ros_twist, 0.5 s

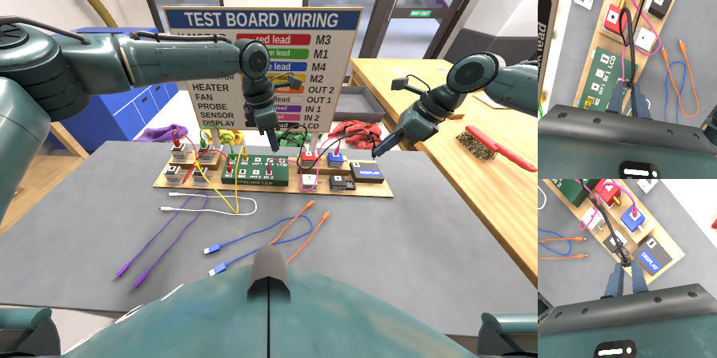R 504 -298 160, 18 31 -93, 83 -55 -3, 15. L 525 -15 162, 3 -25 -97, -99 -13 0, 15. Base. Head 0 47. Camera 109 0 466, 68 0 -73, 0 -100 0

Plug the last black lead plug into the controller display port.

right_twist: {linear: {x: 0.130, y: -0.023, z: -0.115}, angular: {x: 0.61, y: -0.23, z: 0.90}}
right_gripper: {position: 0.000}
left_twist: {linear: {x: 0.117, y: -0.038, z: -0.107}, angular: {x: -0.64, y: -0.02, z: -0.33}}
left_gripper: {position: 0.000}
cmd_vel: {linear: {x: 0.000, y: 0.000}, angular: {z: 0.000}}
head: {pan: 0.00, tilt: 0.00}
